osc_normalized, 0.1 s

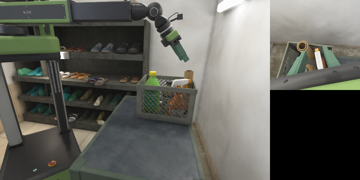R 660 702 340, 30 54 -79, 88 -48 0, 46. Camera 1139 105 425, -79 51 -33, 54 84 1

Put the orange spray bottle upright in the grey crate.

done
